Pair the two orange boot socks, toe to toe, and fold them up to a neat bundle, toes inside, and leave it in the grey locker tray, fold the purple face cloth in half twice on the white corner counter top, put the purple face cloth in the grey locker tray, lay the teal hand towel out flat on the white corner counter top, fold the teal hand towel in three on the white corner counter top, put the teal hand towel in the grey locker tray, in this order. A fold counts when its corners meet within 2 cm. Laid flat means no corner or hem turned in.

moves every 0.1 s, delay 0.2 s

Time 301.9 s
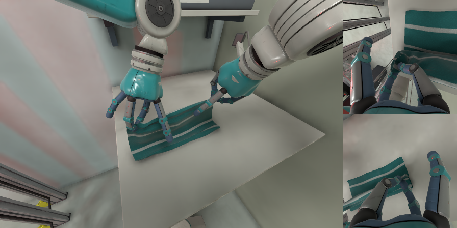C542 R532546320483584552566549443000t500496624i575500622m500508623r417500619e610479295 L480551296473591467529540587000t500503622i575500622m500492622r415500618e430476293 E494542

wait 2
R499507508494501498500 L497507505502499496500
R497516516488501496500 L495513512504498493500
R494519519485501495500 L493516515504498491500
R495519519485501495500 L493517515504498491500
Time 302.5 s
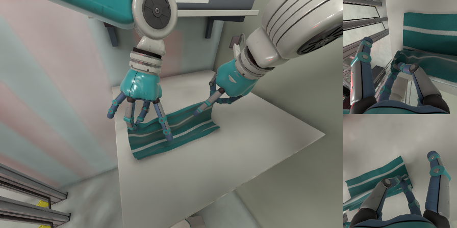C542 R531549322485587547566544440000t500496624i575500622m500508623r417500619e609479296 L480553298477592469529537588000t500503622i575500622m500492622r415500618e429477293 E494542

R496518518485501495500 L493517515504497491500
R496518518485501495500 L494516515505497491500
R495519518485501496500 L493516515505498491500
R495519518485501496500 L494516515505498491500
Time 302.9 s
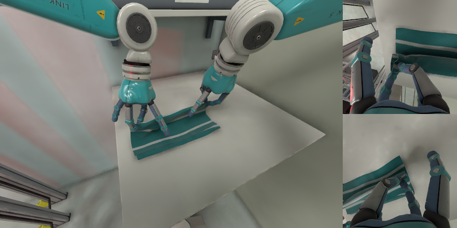C542 R529557330492596527568525431000t500496624i575500622m500508623r417500619e601479300 L477560304490596474529528591000t500502622i575500622m500492622r415500618e422481291 E494542

R495519518485501495500 L494516516505497491500
R495518516486501496500 L494515514505497492500
R496511509491500498500 L495510509503499495500
R499503503497500499500
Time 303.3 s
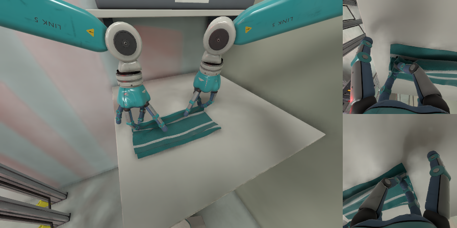C542 R527566337499600505568505427000t500496624i575500622m500508623r417500619e589484303 L476567311503598480529518594000t500502622i575500622m500492622r415500618e417485289 E494542

L500499500501500499500
hold
hold
hold
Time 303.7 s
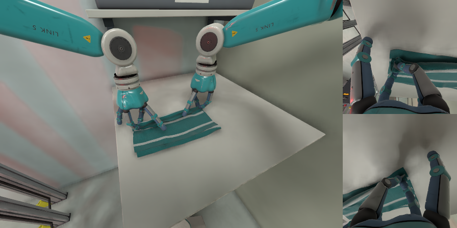C542 R526568339500600500568500427000t500496624i575500622m500509623r417500619e584487304 L475569313506598482529515595000t500502622i575500622m500492622r415500618e415487289 E494542

R504487490508499502500 L504490490497502505500
R507475479514499504500 L508480480495503510500
R509470474517499505500 L511474475494504513500
R508470474517499505500e532478493 L510475475493504513500
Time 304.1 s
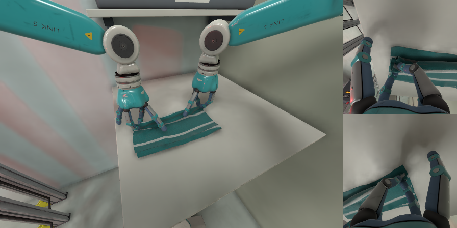C543 R527565336498600507568506427000t500496624i575500622m500508623r417500619e587485303 L476566310502598479530519594000t500502622i575500622m500492622r415500618e416486289 E494542

R507470475517498505500 L509476476493504513500
R507472476516498505500 L510476476494504513500
R507477480512499504500 L510474475495502512500
R504484486508500503500 L509473475497500512500
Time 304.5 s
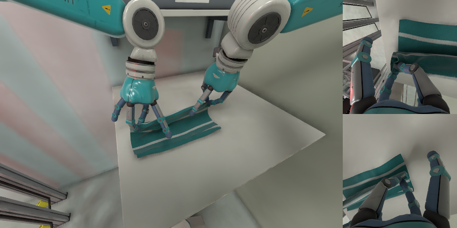C542 R531553326491595531569529433000t500496624i575500622m500508623r417500619e601476300 L480556300482594471530533589000t500502622i575500622m500492622r415500618e425480292 E494542

R502491494504500501500 L508473476500498511500
L508475477501497510500
L505483484500498507500
R502499500
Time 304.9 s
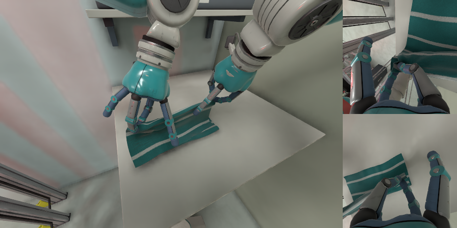C542 R532547321487591540568538437000t500496624i575500622m500508623r417500619e607474298 L483545290467589469523540589000t500502622i575500622m500493622r415500618e434473293 E494542

hold
L498500499500500500500
hold
hold
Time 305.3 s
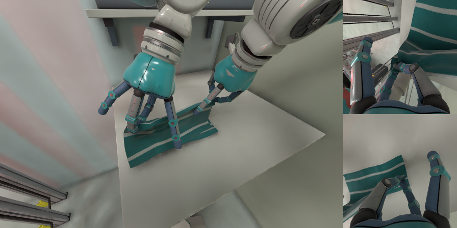C542 R531547321486591540568538437000t500496624i575500622m500508623r417500619e607474298 L484542287463587468520541589000t500502622i575500622m500493622r415500618e437471293 E494542

hold
hold
L495508507499501496500
L491516515498503492500
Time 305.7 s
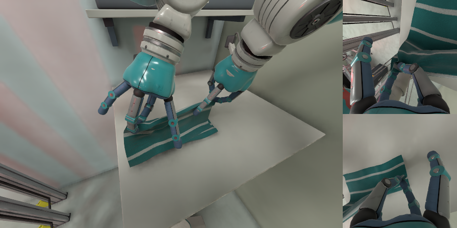C542 R531547321486591540568538437000t500496624i575500622m500508623r417500619e607474298 L484542287463588469520541589000t500502622i575500622m500493622r415500618e437471293 E494542

L489521518498503491500
L491521517499503492500
L495513510
R501499500 L498504503500501498500
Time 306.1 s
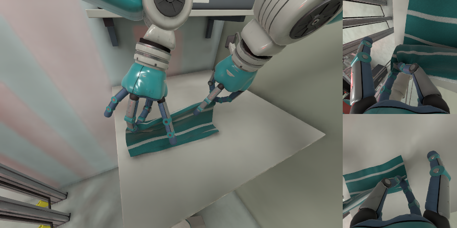C542 R532547321487591540568538437000t500496624i575500622m500508623r417500619e607474298 L482549293471590467527540587000t500502622i575500622m500492622r415500618e432474293 E494542

hold
hold
hold
hold
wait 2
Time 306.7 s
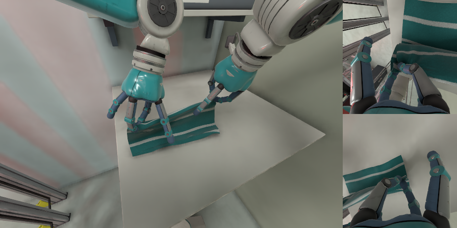C542 R532547321487591540568538437000t500496624i575500622m500508623r417500619e607474298 L481551295473591468529540587000t500502622i575500622m500492622r415500618e431477293 E494542

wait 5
R502490493503500501500 L500492495500499502500
R503480485506500501500 L500484491501498505500
R504476481506501502500 L500480489502498506500
R504476481506501502500 L500480488501498506500
R503476482506500502500e505491497 L500480489501498506500
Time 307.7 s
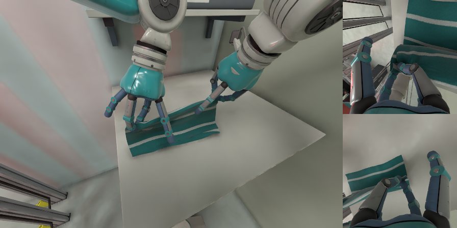C543 R532544318486589544568541439000t500496624i575500622m500508623r417500619e609473297 L481548293470590468527540588000t500502622i575500622m500492622r415500618e431474293 E494542

R503478484506500501500e503489499 L501482490501498505500
R503485489e503495499 L500488492500499503500
R501494495501500500500e501498500
hold
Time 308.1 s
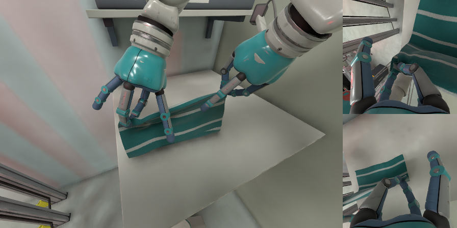C542 R534534311484584551566548442000t500496624i575500622m500508623r417500619e611470296 L481540289464588469521540589000t500502622i575500622m500492622r415500618e433469293 E494542

L500499500
hold
hold
hold
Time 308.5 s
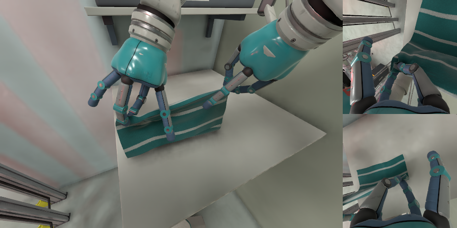C543 R534532310483584552566548443000t500496624i575500622m500508623r417500619e611468296 L481538288463587468520541589000t500502622i575500622m500492622r415500618e433468293 E494542

hold
hold
hold
hold
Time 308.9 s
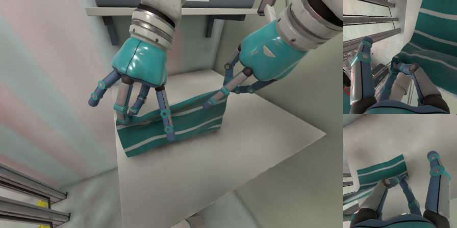C542 R534532310483584552566548443000t500496624i575500622m500508623r417500619e611468296 L481538289463587468520541589000t500502622i575500622m500492622r415500618e433468293 E494542

hold
hold
hold
hold
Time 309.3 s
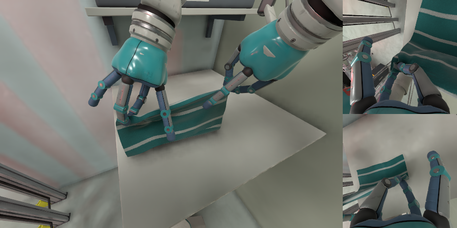C542 R534532310483584552566548443000t500496624i575500622m500508623r417500619e611468296 L481538289463587468520541589000t500502622i575500622m500492622r415500618e433468293 E494542

hold
hold
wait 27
R499510511 L498507506499501496500
R498522521 L496516514499503492500
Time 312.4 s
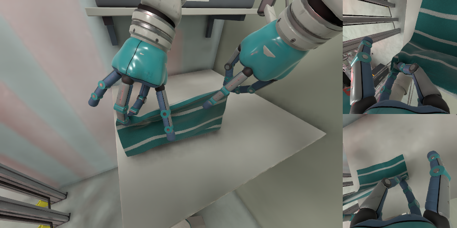C542 R534532310483584552566548443000t500496624i575500622m500508623r417500619e611468296 L481538289463587468520541589000t500502622i575500622m500492622r415500618e433468293 E494542

R498530523 L495523519499503491500
R498530518 L495524518499503492500
R500520509 L496515510
L498505503
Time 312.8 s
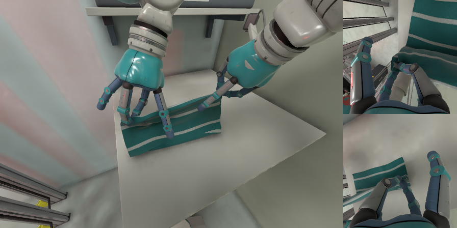C542 R533540317483584552566548442000t500496624i575500622m500508623r417500619e611473296 L480544293470590468526540588000t500502622i575500622m500492622r415500618e430472293 E494542

R501500500
hold
hold
hold
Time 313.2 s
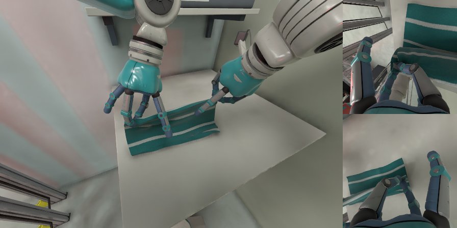C542 R532545319483584552566549443000t500496624i575500622m500508623r417500619e610477296 L480548296473591468529540587000t500502622i575500622m500492622r415500618e429475293 E494542

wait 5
R500500501499500499500 L498501500500499499500
R499508507494501498500 L497508505503496497500
R497516514487502496500e487497507 L495516509507493494500
R496520518484502495500e480496510 L494519511509491493500
R496520518484502495500 L494519513509490493500
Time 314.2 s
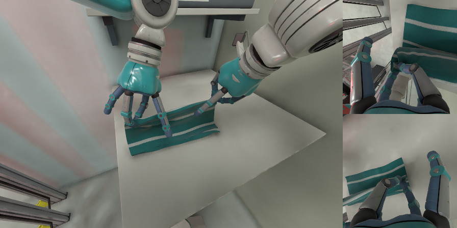C542 R532547320485586549566546441000t500496624i575500622m500508623r417500619e609477297 L479549297476592469527538589000t500502622i575500622m500492622r415500618e428475293 E494542

R496520517484503496500 L494520514508491494500
R496519516485503496500 L493519516508491494500
R496518516486502496500 L492518518508491494500
R495517516486502496500 L492518519508492494500
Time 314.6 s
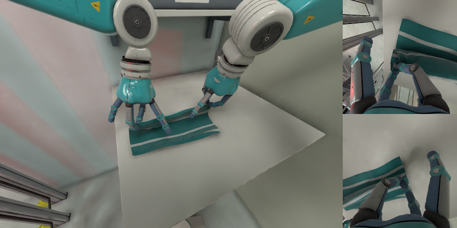C542 R530557327492596528566526430000t500496624i575500622m500508623r417500619e601477301 L478558303488597478518524595000t500502622i575500622m500492622r415500618e421479291 E494542

R495517517486502496500 L492518519508492494500
R496516515487502497500 L492516519507492494500
R497509508492501499500 L495510512505495496500
R499502502497500500500
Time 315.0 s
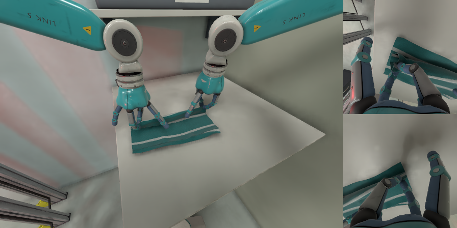C542 R528565334499600508565507424000t500496624i575500622m500508623r417500619e590482303 L475566311499599488507513599000t500502622i575500622m500492622r415500618e416483290 E494542

hold
hold
hold
hold
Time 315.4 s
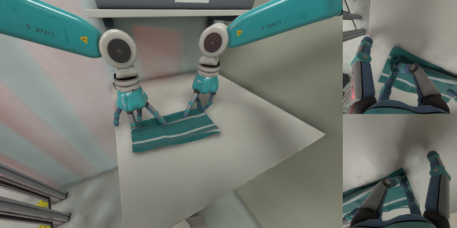C542 R528568336500600500565500424000t500496624i575500622m500508623r417500619e586485304 L474569314503600492503508600000t500502622i575500622m500492622r415500618e414485289 E494542

hold
R503488491506499501500 L503489491496505504500
R505477483511498502500 L507479483491510507500
R507471478513497504500 L510473478489512509500
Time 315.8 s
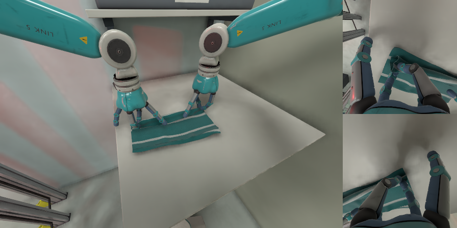C542 R528567336500600501565501424000t500496624i575500622m500508623r417500619e586484304 L474569314502600491504509600000t500502622i575500622m500492622r415500618e414485289 E494542

R506471478513497504500 L509473478489513509500
R505472479513497503500 L509474479489513509500
R506473479512497503500e521484493 L509474479489512509500
R506477482510498503500e516486494 L509474479491509509500
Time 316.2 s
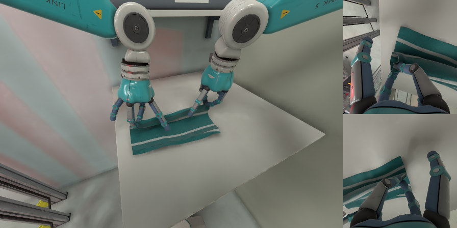C542 R530556328494598520567519429000t500496624i575500622m500508623r417500619e597476302 L478558305487596477520526595000t500502622i575500622m500492622r415500618e422480291 E494542

R504483487507498502500 L508473479493506509500
R501491493504499501500 L508472480497502510500
L508473480500498509500
L510479477501498507500
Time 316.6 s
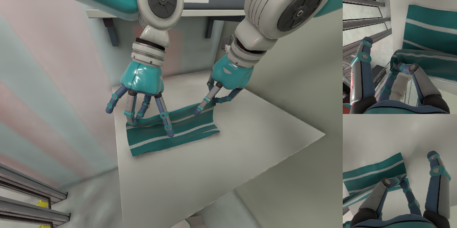C542 R532548321490594532569530434000t500496624i575500622m500508623r417500619e605471299 L481547296471590468526540588000t500502622i575500622m500493622r415500618e431475293 E494542

L510486475500499505500
L507492482500499503500
hold
hold
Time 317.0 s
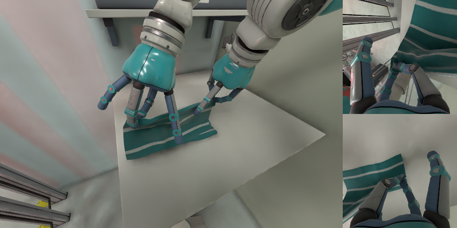C542 R532547321489594533569531434000t500496624i575500622m500508623r417500619e605470299 L485539287463588468521541589000t500502622i575500622m500493622r415500618e436470293 E494542

hold
hold
hold
hold
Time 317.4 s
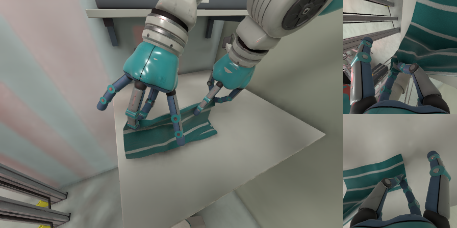C542 R531547321489594533569531434000t500496624i575500622m500508623r417500619e605470299 L485539287463587468520541589000t500502622i575500622m500493622r415500618e437469293 E494542

hold
hold
hold
hold
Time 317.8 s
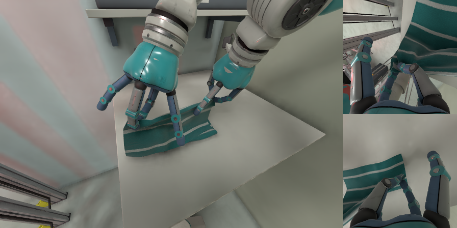C542 R531547321489594533569531434000t500496624i575500622m500508623r417500619e605470299 L485539287463587468520541589000t500502622i575500622m500493622r415500618e437469293 E494542

L494510504499501497500
L490520510499502495500
L488524513499502494500
L489523515499502494500
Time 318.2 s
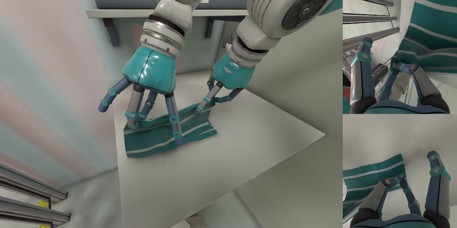C542 R532547321489594533569531434000t500496624i575500622m500508623r417500619e605470299 L484542288465588468522541589000t500502622i575500622m500493622r415500618e436470293 E494542

L489522517499502494500
L489520517499502495500
L493513511
L497505503500501499500
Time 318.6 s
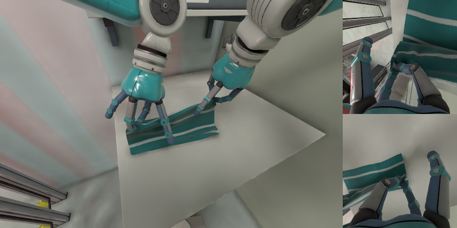C542 R532547321489594533569531434000t500496624i575500622m500508623r417500619e605470299 L480551295472590467528540587000t500502622i575500622m500493622r415500618e431476293 E494542

hold
hold
hold
hold
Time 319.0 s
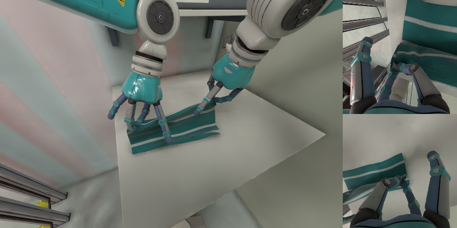C542 R532547321489594533569531434000t500496624i575500622m500508623r417500619e605470299 L480553297473591467529540587000t500502622i575500622m500493622r415500618e430478292 E494542

hold
hold
hold
hold
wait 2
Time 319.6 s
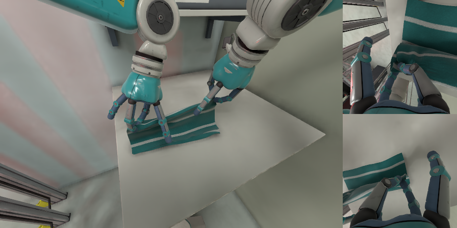C542 R532548321489594533569531434000t500496624i575500622m500508623r417500619e605471299 L480553297473591467529540587000t500502622i575500622m500493622r415500618e430478292 E494542

hold
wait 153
R504505491495508500500 L500505493506490497500
R507511482490515500500 L501509487511481495500
R507514478487518501500 L501510484513478494500
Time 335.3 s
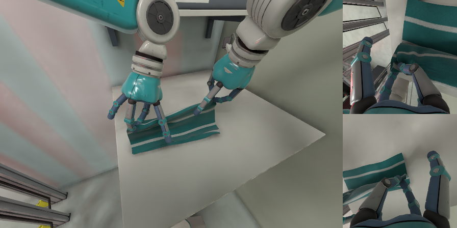C542 R532548321490594532568531433000t500496624i575500622m500508623r417500619e605471299 L480554297474591468528539588000t500502622i575500622m500493622r415500618e430478292 E494542

R507514478487518501500 L502511484514478494500
R508515479488517500500 L503512484513478495500
R506516480490516500500 L503512485511480496500
R505518482492515499500t500528476 L504513485510482496500t500476480
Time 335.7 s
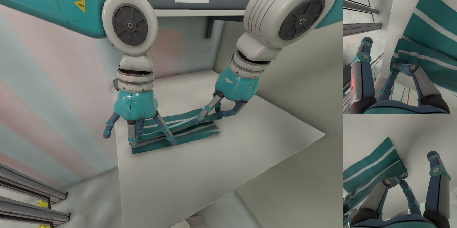C542 R535554312495598517547517414000t500496624i575500622m500508623r417500619e605475299 L481558291490598481500519598000t500502622i575500622m500493622r415500618e421478291 E494542

R505519483493513498500 L504514485510483497500
R505520482493512499500e498513498 L504514486509484498500e500509498
R504518484493512499500 L504513487508485498500e502510498
R503511490 L503507491505490498500e501507499
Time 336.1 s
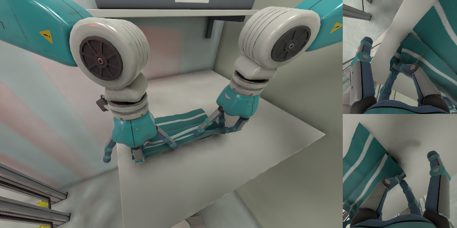C542 R537562304499600505528505404000t500496624i575500622m500508623r417500619e605482298 L483565285498600494475505597000t500502622i575500622m500493622r415500618e418482290 E494542

L501502496
R500499499500500500500
hold
R500498499
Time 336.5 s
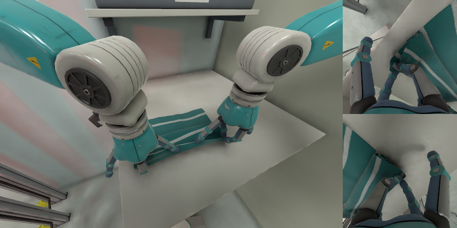C542 R538567300500600500520500402000t500496624i575500622m500508623r417500619e605485297 L484568282500600500464500593000t500502622i575500622m500493622r415500618e418484290 E494542

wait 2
Rt500524480i503500499m500468472r498500499 Lt500480484i503500499m500531474r499500499
Rt500507492i509500495m500485488r494500496 Lt500496494i511500494m500513489r495500496
Rt500488498i515500491m500507498r489500491 Lt500514500i516500490m500493499r494500495
Rt500484500i514500491m500514501r490500492 Lt500519502m500486501r489500492
Rt500482501i510500493m500517502 Lt500520503i511500492m500484502
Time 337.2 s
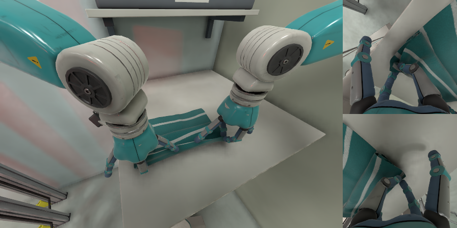C542 R538566300500600500520500402000t500495623i578500620m500507623r415500617e605485297 L484568282500600500464500593000t500503622i579500621m500492622r415500617e418484290 E494542

Rt500491501i506500496m500512502 Lt500511501i507500494m500489502r494500495
Ri504500497m500505500r494500495 Lt500503500m500496501
Rt500501500i504500497m500501500r497500497 Lt500499500
Rr497500497 Li503500497
